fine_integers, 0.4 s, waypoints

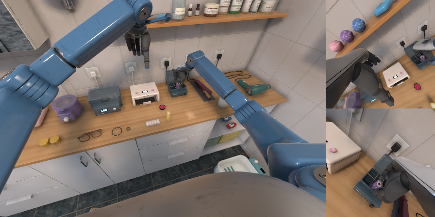R 929 -382 93, 0 0 -100, 98 18 0, 24, tips 21 35 176, 22 97 178, 10 63 90, -14 59 81, -32 60 74. L 826 -119 373, 0 0 -100, -100 0 0, 136, tips 22 15 175, 30 -149 177, 6 -149 178, -18 -150 173, -40 -147 146. Camera 139 -26 691, 67 -20 -72, -28 -96 0
92924,-38176,9313,20091,24144,-56,2365,2134,3525,17617,2190,9690,17771,954,6350,9043,-1376,5915,8092,-3165,5974,7365,82563,-11870,37334,22218,-22204,-53,13630,2150,1549,17529,2990,-14855,17694,570,-14910,17789,-1772,-14986,17264,-3982,-14713,14580

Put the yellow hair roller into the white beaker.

88190,-35074,14142,20088,24147,-55,3112,2136,2957,17616,2192,10250,17771,832,6167,10449,-1375,5728,8997,-3087,5682,8128,82530,-11863,37364,22213,-22201,-24,13630,2150,1549,17529,2990,-14855,17694,570,-14910,17789,-1772,-14986,17264,-3982,-14713,14580
